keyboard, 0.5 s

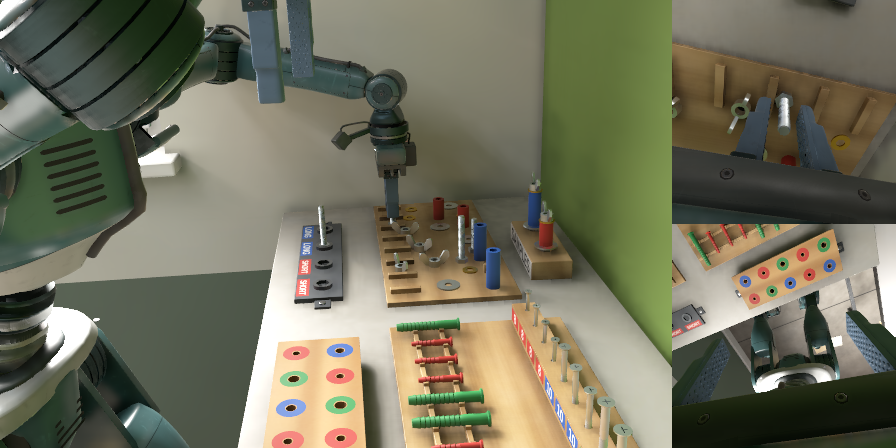R -50 104 650, 0 100 0, -18 0 -98, 110. L 68 438 1214, 0 100 0, 0 0 100, 26. Base. Camera 1333, -3 36 93, 100 7 0

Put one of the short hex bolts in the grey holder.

L> f2 x26
